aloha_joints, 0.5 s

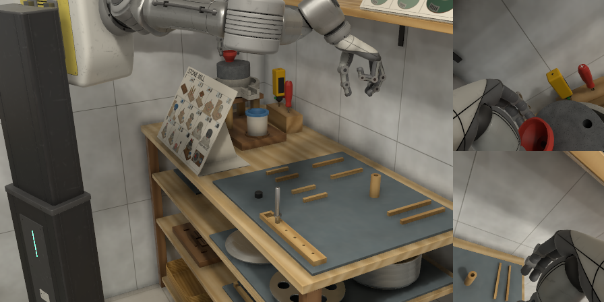R joints -39 86 27 128 47 -72 80, 423 -618 1155, 0 0 -100, 70 -72 0, 36, tips 14 25 134, 25 77 135, 7 77 135, -11 43 71. L joints 61 34 -52 81 44 -68 38, 805 128 1106, 0 3 -100, -96 27 0, 50, tips 13 -14 134, 26 -81 135, 7 -79 136, -11 -47 60. Torso joints 887. Base. Camera -758 -1212 1520, 70 61 -37, 65 -76 -3
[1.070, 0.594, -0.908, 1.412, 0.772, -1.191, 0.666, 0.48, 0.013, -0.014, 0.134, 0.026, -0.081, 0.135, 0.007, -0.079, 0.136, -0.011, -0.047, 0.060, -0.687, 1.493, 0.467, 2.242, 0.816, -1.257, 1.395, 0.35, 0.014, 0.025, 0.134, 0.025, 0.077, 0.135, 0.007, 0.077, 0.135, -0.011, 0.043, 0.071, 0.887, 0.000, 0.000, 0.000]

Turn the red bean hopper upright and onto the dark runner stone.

[1.063, 0.588, -0.911, 1.403, 0.765, -1.181, 0.665, 0.34, 0.012, -0.030, 0.132, 0.024, -0.073, 0.135, 0.007, -0.073, 0.134, -0.011, -0.047, 0.060, -0.685, 1.496, 0.464, 2.240, 0.817, -1.256, 1.396, 0.35, 0.015, 0.025, 0.134, 0.025, 0.078, 0.136, 0.007, 0.077, 0.136, -0.011, 0.043, 0.071, 0.886, 0.000, 0.000, 0.000]
